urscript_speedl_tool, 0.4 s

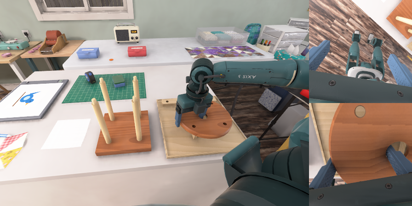R 135 398 368, -1 100 0, 95 1 31, 89. L -314 61 146, 0 100 0, 85 0 52, 110. Base. Head -31 40. Camera 476, 0 64 76, 100 0 0

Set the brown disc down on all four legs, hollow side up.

speedl(in_tool([0.015, -0.046, -0.219, 0.01, 0.00, 0.01]), a=5) # right
rq_move(71) # right
speedl(in_tool([0.000, 0.000, 0.000, 0.00, 0.00, 0.00]), a=5) # left
rq_move(0) # left
set_base([0.000, 0.000, 0.000])
set_head([0.00, 0.00])
